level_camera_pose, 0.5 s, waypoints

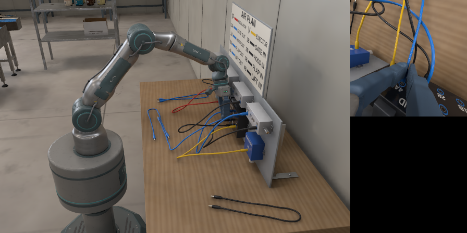R 225 750 1289, 13 93 -35, -13 37 92, 5. Base. Camera 1663, -1 50 87, 100 1 0
R556687572513593465487537592005 B500500500

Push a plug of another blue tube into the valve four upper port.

R559687572516592464487538592006
